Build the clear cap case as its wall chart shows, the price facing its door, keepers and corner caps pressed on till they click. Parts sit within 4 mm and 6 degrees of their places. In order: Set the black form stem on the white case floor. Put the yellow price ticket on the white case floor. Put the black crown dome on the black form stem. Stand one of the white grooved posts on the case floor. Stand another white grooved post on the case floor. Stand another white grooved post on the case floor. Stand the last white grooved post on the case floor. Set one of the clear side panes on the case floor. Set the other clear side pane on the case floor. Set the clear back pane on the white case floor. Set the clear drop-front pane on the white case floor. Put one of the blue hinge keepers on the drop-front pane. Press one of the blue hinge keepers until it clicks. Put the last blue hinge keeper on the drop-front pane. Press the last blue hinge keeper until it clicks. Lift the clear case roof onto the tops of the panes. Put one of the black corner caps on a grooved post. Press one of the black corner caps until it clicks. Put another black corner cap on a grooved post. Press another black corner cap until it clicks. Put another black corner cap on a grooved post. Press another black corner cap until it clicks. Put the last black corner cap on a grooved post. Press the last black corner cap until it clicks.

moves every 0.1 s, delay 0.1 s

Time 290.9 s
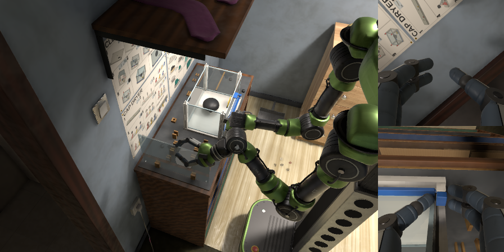C549 R553805506477597506477500403020t500480645i512518646m488517646e647753477 L494723422411526538490570429022t500521645i512481646m488481646e603752379

R495487488
R494495486
R495502487t500501500
R497507491
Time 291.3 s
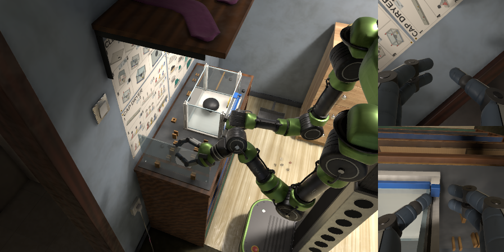C549 R552802504477597506476500403022t500478646i512518646m488517646e646753477 L494723422411526538490570429022t500521645i512481646m488481646e603752380

R499508496t500502499
R500509498
R501511499
Rt500502500
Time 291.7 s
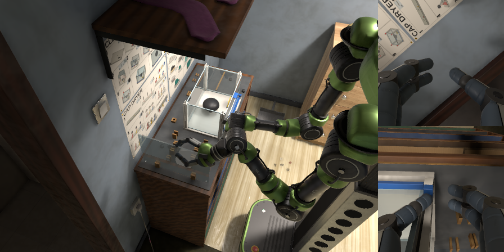C549 R551803502476597507476501403021t500479645i512518646m488517646e646753477 L494723422411525538490570429022t500521645i512481646m488481646e603752380

hold
R501504498t500502501
R501499498t500503501
R501495498t500503501
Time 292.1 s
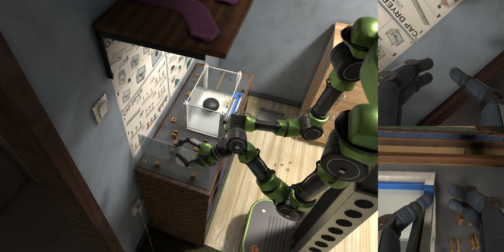C549 R551803502476597507476501403021t500479645i512518646m488517646e646753477 L494723422411526538490570429022t500521645i512481646m488481646e603752380

R501493498
R501492499
Rt500499500
hold
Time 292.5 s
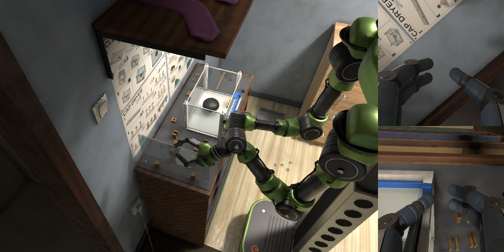C549 R550802501477597506477500403018t500482645i512518646m488517646e646753477 L494723422411526538490570429022t500521645i512481646m488481646e603752380

Rt500498500i500501500m500501500
Rm500502500
hold
R505496498
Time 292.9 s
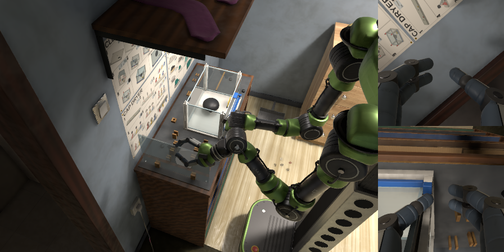C549 R551801501477597506477500403021t500481645i512519646m488518646e646753477 L494723422411526538490570429022t500521645i512481646m488481646e603752379

R512490495
R518484493
R521482492
R517485494
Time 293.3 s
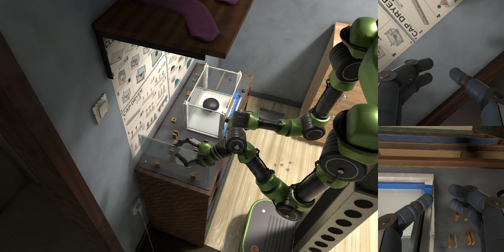C549 R554798500476597506477500403021t500480645i512519646m488519646e648753476 L494723422411526538490570429022t500521645i512481646m488481646e603752379

R511491496
hold
hold
hold
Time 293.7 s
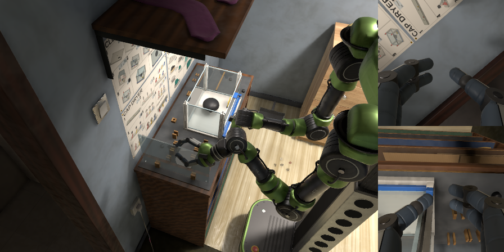C549 R558795499476597506477500403021t500480645i512519646m488519646e652753476 L494723422411526538490570429022t500521645i512481646m488481646e603752380

hold
R496493492501501501500 L507509497499500497500
R489486483501501502500t500503499i500498500m500498500 L513521494498499494500
R479476472501502504500t500499500i500501500m500501500 L521537489496499489500
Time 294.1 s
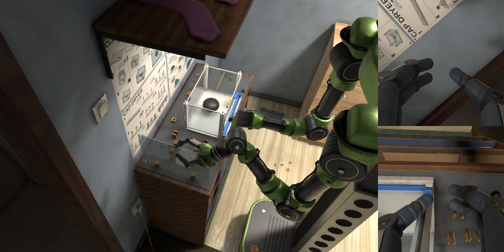C549 R556793497476597507476501403021t500481645i512519646m488519646e651753476 L496726421412528537492569429022t500521645i512481646m488481646e604752379

R470469465501503505500t500503499i500498499m500498499 L527548486495498486500
R460464462502503505500t500499501i500500501m500500501 L533557483494498483500
R453462463501502505500 L536561482493498482500
R449460466501501505500i500500501m500500501 L537562481493499481500
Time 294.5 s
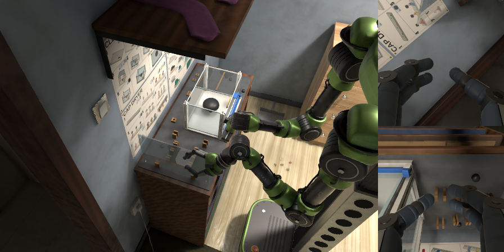C549 R546784486471595509473501404019t500482645i512518646m488518646e643752475 L504742417416543534504566425022t500521645i512481646m488481646e611753375

R448459469500500505500 L538562481493499480500
R447459469500501504500 L539561480493498480500
R447459469500501504500 L540562480493498480500
R446459469501501505500 L540561480493498480500
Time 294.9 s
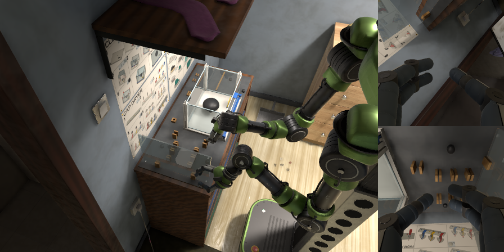C549 R528770475466594510472500404020t500481646i512518647m488518647e624748470 L517763410428563528519557420022t500521645i512481646m488481646e621753369

R447459470501500505500 L540561481493498480500
R448458470501500505500 L540561481493498480500
R449458470500500505500 L540561481493498481500
R450465468500502504500 L541560480493498481500
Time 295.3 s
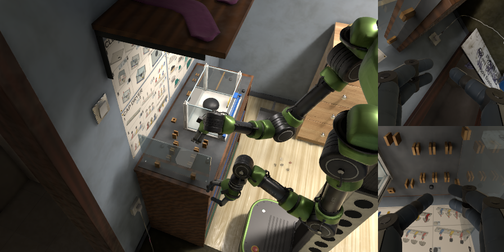C549 R510757465462592511472500404020t500481646i512518647m488518647e605739464 L530785404444580521533545417022t500521645i512481646m488481646e628752365

R453476468500504502500 L542560480493498481500
R462490471500505500500 L542560480493498481500
R473499477500506499500 L542559480493498481500
R485503486500504499500 L541556481494498481500
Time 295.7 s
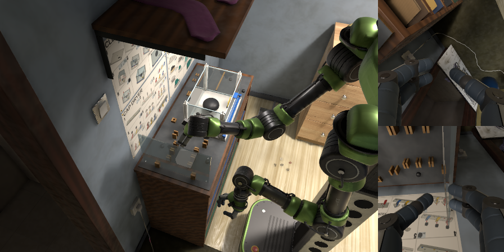C549 R494750454461591513467500405020t500481646i512518647m488518647e590726456 L544806397462592513543530415022t500521645i512481646m488481646e633750362

L539552482494498482500
L533542486495499486500
L525531490496499489500
L515518494
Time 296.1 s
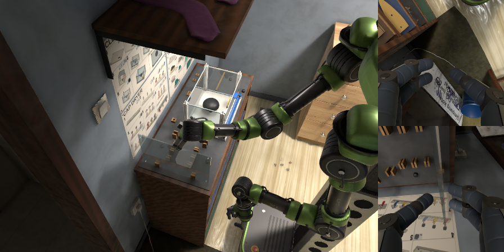C549 R492750452462591515465500406020t500481646i512518647m488518647e586721454 L558824391482598506549514414022t500521645i512481646m488481646e634750362

hold
L503502499
hold
hold
hold
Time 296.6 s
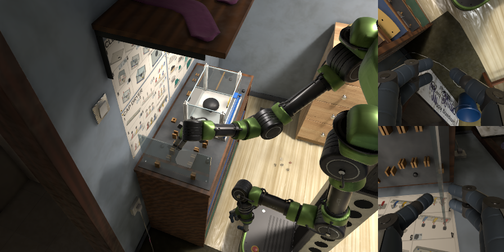C549 R492750452462591514465500406020t500481646i512518647m488518647e586721454 L560826390485599505550512414022t500521645i512481646m488481646e634750362

hold
L501499502
R501499501
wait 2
R502499501
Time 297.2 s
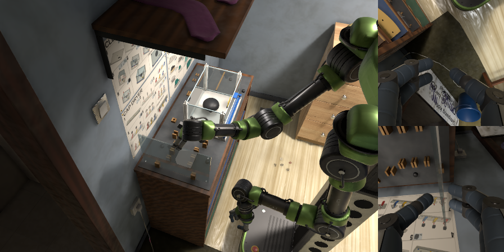C549 R492750452462591514465500406020t500481646i512518647m488518647e586721454 L560826390485599505550512414022t500521645i512481646m488481646e634750362

hold
R502499501
R499505502
R494515504
R490524506
R488527506
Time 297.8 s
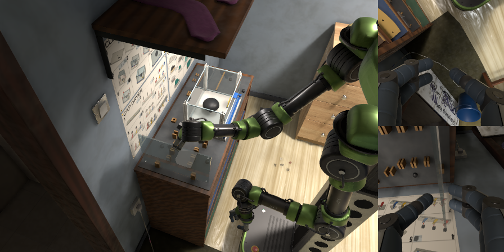C549 R490753452462591515465500406020t500481646i512518647m488518647e586721454 L560826390485599505550512414022t500521645i512481646m488481646e634750362

R489526506
R491523505
R494517504
R497510502
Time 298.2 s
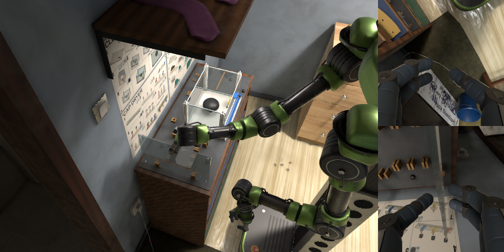C549 R486762454462591515465500406020t500481646i512518647m488518647e584719455 L560826390485599505550512414022t500521645i512481646m488481646e634750362

hold
hold
hold
R502499501t500505500i500495500m500495500
Rt500506500i500494500m500494500
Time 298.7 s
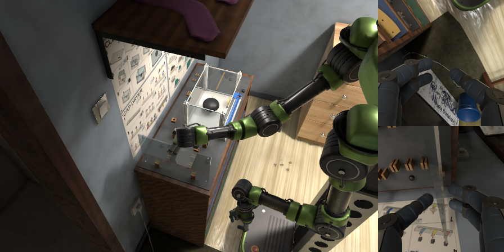C549 R485764454462591514465500406019t500481646i512517647m488517647e583719455 L560826390485599505550512414022t500521645i512481646m488481646e634750362

Ri500494500
Rt500506500i500494500m500494500
Rt500506500i500494500m500494500
Rt500506500i500494500m500494500
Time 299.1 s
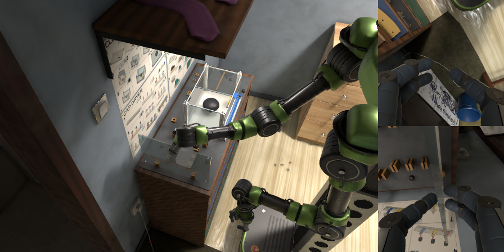C549 R485764454462591514465500406007t500488646i512511647m488511647e583719455 L560826390485599505550512414022t500521645i512481646m488481646e634750362

Rt500501499i500493499m500494499
Rt500506497i500495497m500495497
Rt500516492i500488494m500489494
Rt500525486i500483491m500484491
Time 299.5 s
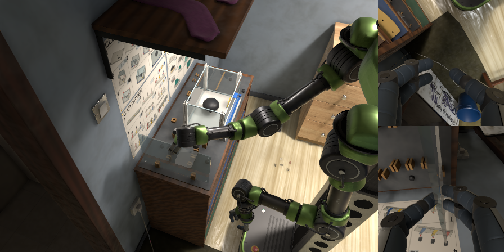C549 R485764454462591514465500406002t500489646i512508647m488508647e583719455 L560826390485599505550512414022t500521645i512481646m488481646e634750362

Rt500525485i500481490m500482491
Rt500524486
hold
Rt500523487m500481491
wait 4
R502497500
hold
hold
R502488500
R503476501
R504462501500499501500
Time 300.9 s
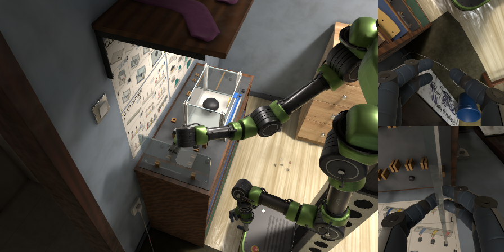C549 R485764454462592514465500406000t500491645i512508647m488508646e583719455 L560826390485599505550512414022t500521645i512481646m488481646e634750362

R507455500500497500500
R518458500500490500500
R531467500500482500500
R541479500500476500500
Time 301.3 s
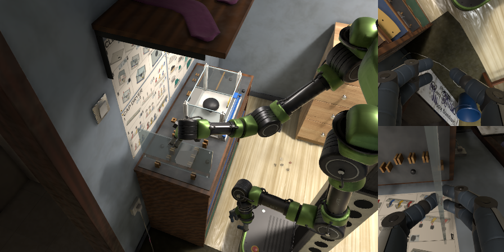C549 R487751454461591513469500405000t500491645i512508647m488508646e584720455 L560826390485599505550512414022t500521645i512481646m488481646e634750362

R545486501501473500500
R545489501501472500500
R545491500501472500500
R544491500500472500500
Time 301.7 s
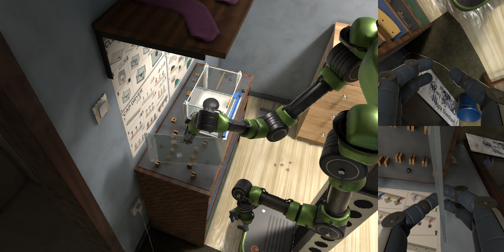C549 R501746454460591501498500400000t500491645i512508647m488508646e597733459 L560826390485599505550512414022t500521645i512481646m488481646e634750362

R544492501500472500500
R543494502500473500500
R543496502500473500500
R542499503500473500500
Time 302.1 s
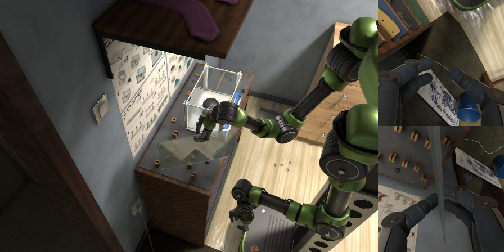C549 R515744454461591488530500405000t500491645i512508647m488508646e610742464 L560826390485599505550512414022t500521645i512481646m488481646e634750362

R542502504500472500500
R541505505500472501500
R542507505500472501500
R543509504500473501500
